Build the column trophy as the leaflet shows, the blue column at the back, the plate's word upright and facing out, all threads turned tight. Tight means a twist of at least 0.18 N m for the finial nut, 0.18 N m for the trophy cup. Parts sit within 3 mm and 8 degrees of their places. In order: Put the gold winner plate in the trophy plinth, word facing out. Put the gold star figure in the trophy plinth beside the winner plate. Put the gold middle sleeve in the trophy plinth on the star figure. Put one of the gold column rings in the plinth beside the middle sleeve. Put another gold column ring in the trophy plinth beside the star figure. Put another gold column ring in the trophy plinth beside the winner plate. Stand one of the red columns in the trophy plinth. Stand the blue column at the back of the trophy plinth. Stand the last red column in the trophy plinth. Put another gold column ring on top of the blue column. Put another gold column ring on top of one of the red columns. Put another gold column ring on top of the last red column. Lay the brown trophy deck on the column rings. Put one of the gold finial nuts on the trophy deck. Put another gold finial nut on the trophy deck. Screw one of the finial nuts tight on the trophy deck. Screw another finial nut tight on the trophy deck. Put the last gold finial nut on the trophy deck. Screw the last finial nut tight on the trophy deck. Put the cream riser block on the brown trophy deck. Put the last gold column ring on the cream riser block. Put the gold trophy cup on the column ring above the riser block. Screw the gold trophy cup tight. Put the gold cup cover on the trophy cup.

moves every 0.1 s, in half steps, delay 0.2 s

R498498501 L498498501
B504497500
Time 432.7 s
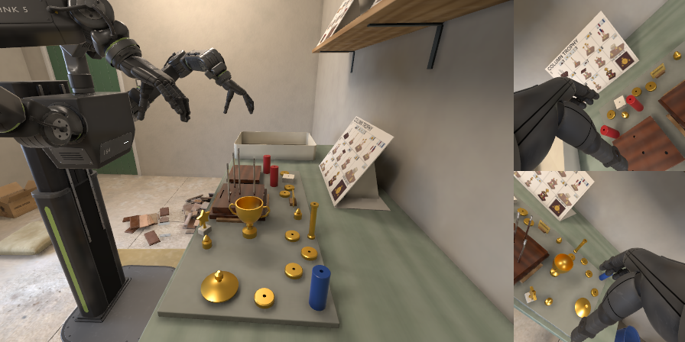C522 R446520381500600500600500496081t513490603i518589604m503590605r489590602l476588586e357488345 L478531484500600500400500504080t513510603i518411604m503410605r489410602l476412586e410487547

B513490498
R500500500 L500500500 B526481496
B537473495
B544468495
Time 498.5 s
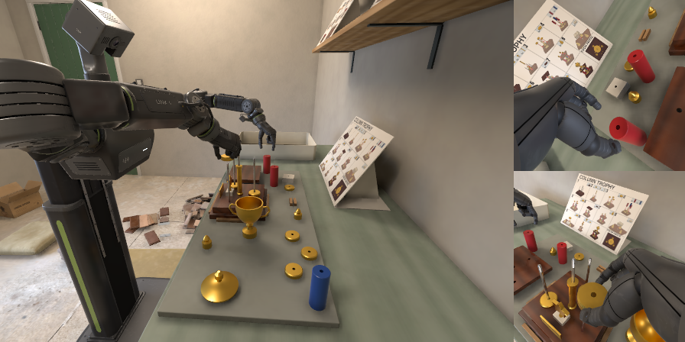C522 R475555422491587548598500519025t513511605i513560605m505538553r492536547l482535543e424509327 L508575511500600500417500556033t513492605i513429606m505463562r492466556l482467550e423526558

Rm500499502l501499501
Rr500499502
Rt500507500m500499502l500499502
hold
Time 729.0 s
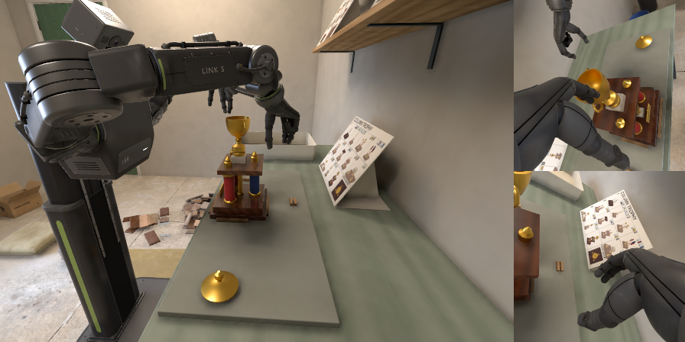C522 R510538397500600500569500572054t513506605i520572606m506572605r492534555l482533550e434503338 L464523454491599511434486574080t529501605i520406602m505407605r492467559l483467551e426484537

Lt500431461m499475484r494414511l487438523
Lt484456474m499488491r497437491l487438501
Lt485480489i500496495m499493493l490461485
Lt491496500i501499499m500502502r500496497
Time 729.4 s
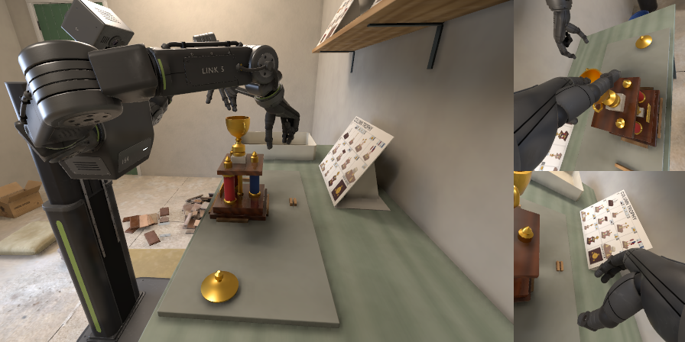C522 R510538397500600500569500572054t513506605i520572606m506572605r492534555l482533550e434503338 L464523454491599511434486574033t562426569i522385588m504376590r485395595l473423588e426484537

Lt494504507i501507505m500539519r501519511l499502501
Lt490511512i502516511m500581505r504563509l504534514
Lt484515512i502516510m501584465r506581476l512564498
Lt481513508i502511506m501550448r504559453l514560469
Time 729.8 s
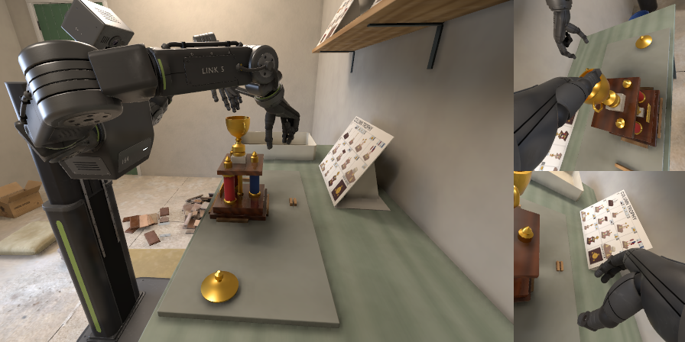C522 R510538397500600500569500572054t513506605i520572606m506572605r492534555l482533550e434503338 L464523454491599511434486574012t547418569i523390592m504398603r486397596l467403577e426484537

Lt487506502m501513466r502521458l517529461
Lt494503500i500502500l505505474
Lt500503501m500499496l499500491
L498500501t500502501i500499499r500499496l500500497
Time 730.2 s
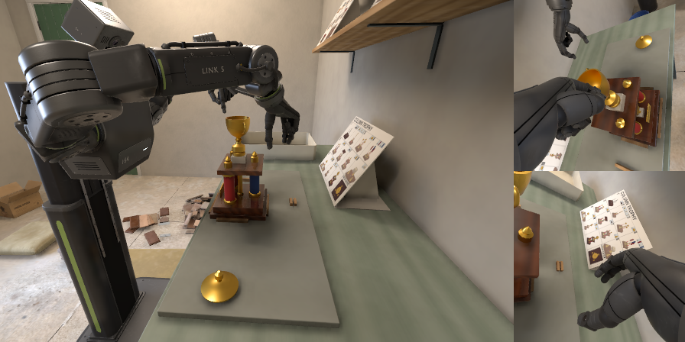C522 R510538397500600500569500572054t513506605i520572606m506572605r492534555l482533550e434503338 L464523454491599511434486574000t528432579i524408603m505467557r492469555l482469552e426484537

L498514501t500501500
L498532501t500501500m500500499
L499544502r500500499
L499546502
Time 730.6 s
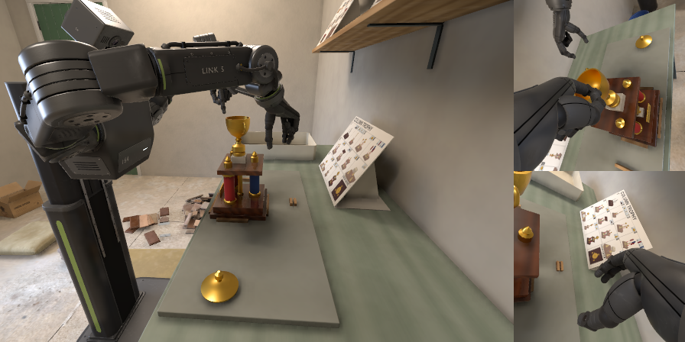C522 R510538397500600500569500572054t513506605i520572606m506572605r492534555l482533550e434503338 L464524454491599511434486574000t527434579i524410604m505466554r492468550l482469546e426485537

L503534512
L510520522
L524508533e497518518
L539502537e500518515
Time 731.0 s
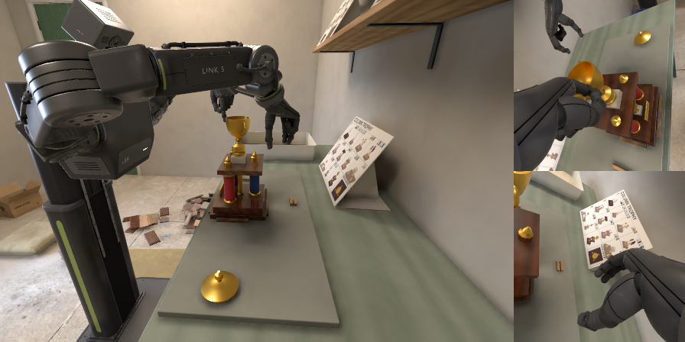C522 R510538397500600500569500572054t513506605i520572606m506572605r492534555l482533550e434503338 L465530455491599511434486574000t528435579i524410604m505466554r492468550l482469546e427487538

L557500532e510516506
L570500522e523512492
L576500504500500500500i500497498e533506476
L577500487i500497498e541500462
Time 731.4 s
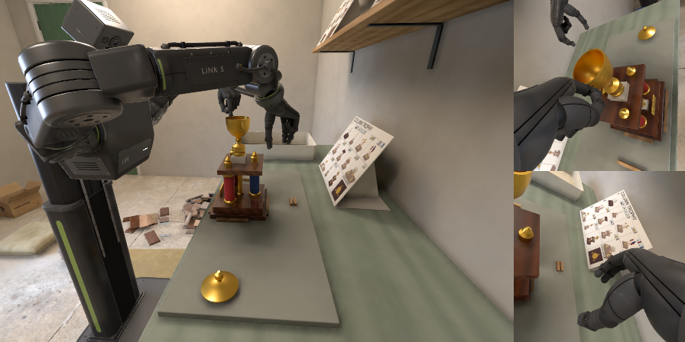C522 R510538397500600500569500572054t513506605i520572606m506572605r492534555l482533550e434503338 L471531460491599510434486574000t528435579i524410604m505466554r492468550l482469546e427490541

L569498466i500497497e546494448
L560498448i499496497e547490439
L544500434i499497497e544486434
L527500424i499496497e539484431
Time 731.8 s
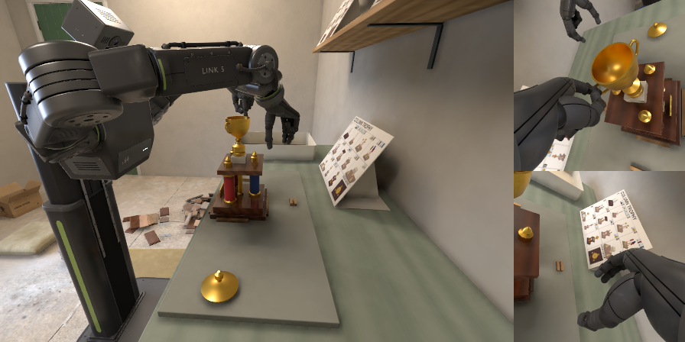C522 R510538397500600500569500572054t513506605i520572606m506572605r492534555l482533550e434503338 L483531458490599511435485574000t528435579i525410603m505466554r492468550l482469546e433490536

L505500420i499498498e530482436
L484498419i500497498e521480440
L463498427i500495498e509478452
L447498436i501499500e500476463
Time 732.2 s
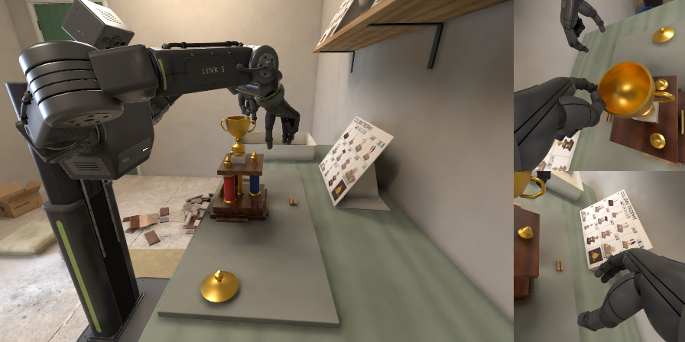C522 R510538397500600500569500572054t513506605i520572606m506572605r492534555l482533550e434503338 L487531447490599511435485574000t528435579i523408601m505466554r492468550l482469546e439488526

L431500455e490476478
L423500469e483476492
L417500492i501501501e476480511
L418498512i501501501e470486527
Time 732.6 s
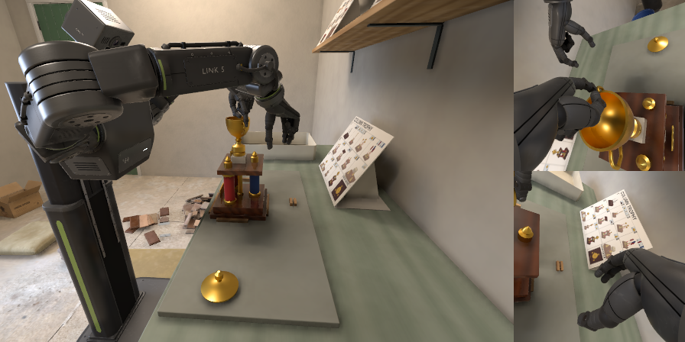C522 R510538397500600501569500572054t513506605i520572606m506572605r492534555l482533550e434503338 L480531437491599511434486574000t528435579i524406600m505466554r492468550l482469546e439484519

L424498534e466494543
L433500550i501500500e464504556
L449500564e464514566
L465500576e465524570
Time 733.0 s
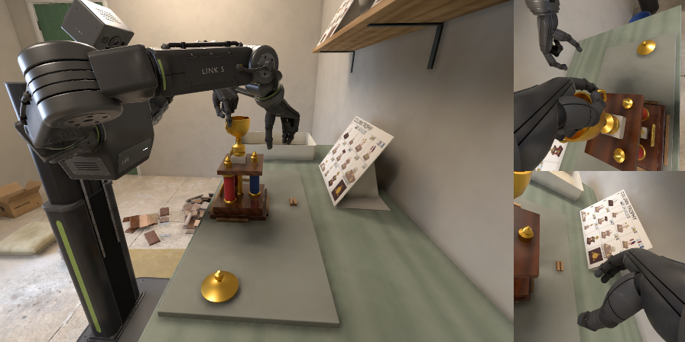C522 R510538397500600501569500572054t513506605i520572606m506572605r492534555l482533550e434503338 L468531439491599510434487574000t528435579i524406601m505466554r492468550l482469546e435481523

L487500580i500503502e470532571
L506498581e476538565
L527498575i500502501e485538552
L543500567i500503501
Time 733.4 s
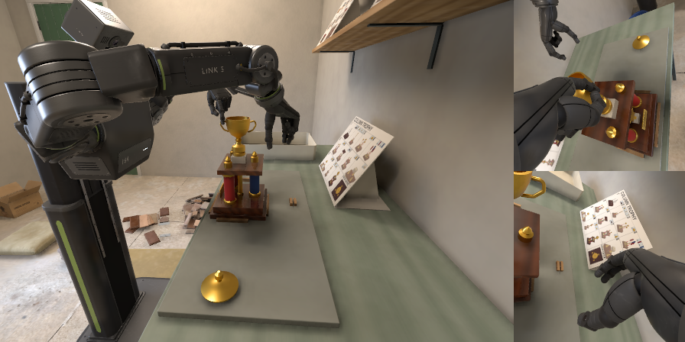C522 R510538397500600501569499572054t513506605i520572606m506572605r492534555l482533550e434503338 L463531450491599510434487574000t528435579i525406601m505466554r492468550l482469546e429483533

L560500552
L572500534i499502501
L578500513
L579500493i498500500
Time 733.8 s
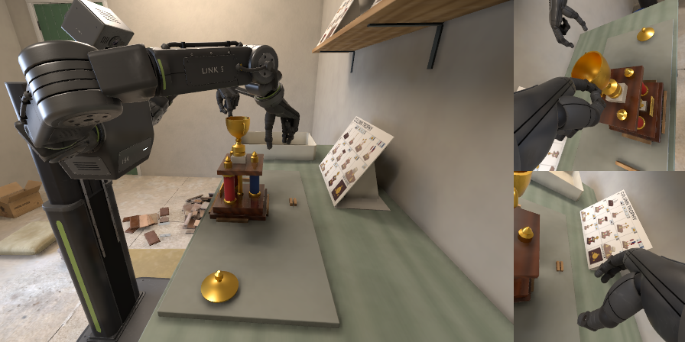C522 R510538397500600500569500572054t513506605i520572606m506572605r492534555l482533550e434503338 L470531459491599510435486574000t528435579i525409602m505466554r492468550l482469546e427489540

L573500471e542492451
L564500453e544486440
L547500439i499499500e542482434
L532498427i499498500e539482431
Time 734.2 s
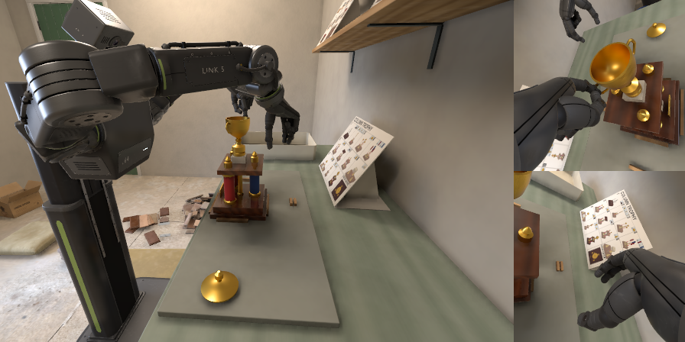C522 R510538397500600500569500572054t513506605i520572606m506572605r492534555l482533550e434503338 L483531458490599511435485574000t528435579i524410603m505466554r492468550l482469546e434490534

L511498420i500498499e533482433
L492500419e524480437
L471500425i500498499
L452500432i501497499
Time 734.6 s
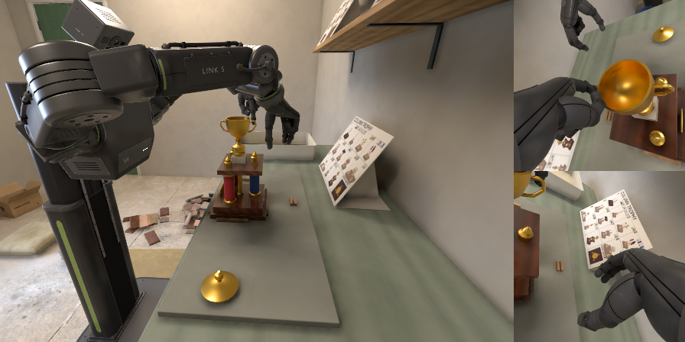C522 R510538397500600500569500572054t513506605i520572606m506572605r492534555l482533550e434503338 L487531448490599511435485574000t528435579i523409603m505466554r492468550l482469546e438488527

L436498447
L426498465
L419498485e476478504
L416500505i501500500e469480521
